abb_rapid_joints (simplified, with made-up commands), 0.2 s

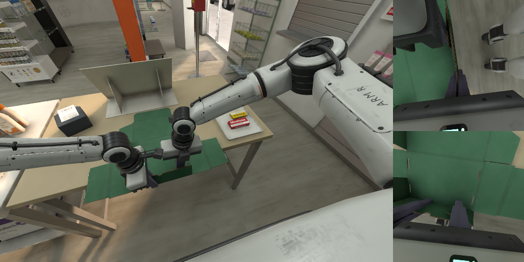R joints 95 19 -120 98 94 -53 75, 424 -37 830, 0 14 -99, 2 -99 -14, 0. L joints 89 27 -117 105 83 -57 -10, 402 69 815, 1 -14 -99, -100 -1 -1, 3. Torso joints 391. Base. Head -17 48. Camera 145 -23 1358, 64 -19 -74, -29 -96 0
T_ROB_R: MoveAbsJ [95.1,18.8,-120.4,97.9,93.6,-53.2,75.1], v10, fine, tool0;
T_ROB_R: g_MoveTo 0.0;
T_ROB_L: MoveAbsJ [89.3,27.1,-116.5,105.3,82.5,-56.5,-9.8], v10, fine, tool0;
T_ROB_L: g_MoveTo 2.5;
Set_torso [391.2];
Set_base [0.0,0.0,0.0];
Set_head [-16.9,48.0];

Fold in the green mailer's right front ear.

T_ROB_R: MoveAbsJ [94.7,19.6,-120.0,96.6,94.6,-53.6,72.5], v40, fine, tool0;
T_ROB_L: MoveAbsJ [89.1,26.8,-116.3,104.4,83.2,-56.6,-9.9], v20, fine, tool0;
T_ROB_L: g_MoveTo 0.2;
Set_head [-16.8,47.9];
